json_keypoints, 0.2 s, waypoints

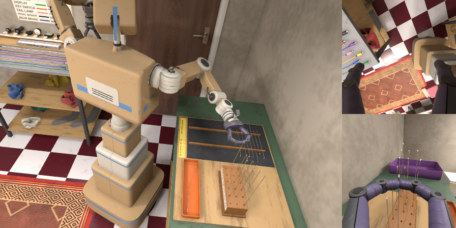R -26 -686 264, -77 -64 -4, -64 77 -2, 0, tips 0 -6 129, 0 5 130. L 348 469 244, 0 0 -100, -1 -100 0, 126, tips 0 75 146, 0 -74 147. Base. Camera -798 -649 1030, 68 28 -68, 46 -88 9
{"right": {"points": [66.9, -609.3, 268.2, -19.2, -693.3, 263.7, -31.9, -677.9, 263.3], "thumb": [0.0, -6.2, 129.4], "index": [0.0, 5.3, 130.1]}, "left": {"points": [347.8, 468.7, 364.2, 347.4, 395.5, 244.3, 348.3, 541.6, 244.1], "thumb": [0.0, 74.5, 146.0], "index": [0.0, -74.1, 146.5]}, "base": [0.0, 0.0, 0.000]}

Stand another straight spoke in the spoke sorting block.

{"right": {"points": [59.3, -612.7, 264.1, -26.6, -697.0, 263.3, -39.4, -681.7, 262.9], "thumb": [0.0, -4.1, 127.9], "index": [0.0, 1.8, 127.7]}, "left": {"points": [347.7, 468.3, 364.1, 347.3, 395.2, 244.1, 348.2, 541.3, 244.1]}, "base": [0.0, -0.1, 0.000]}
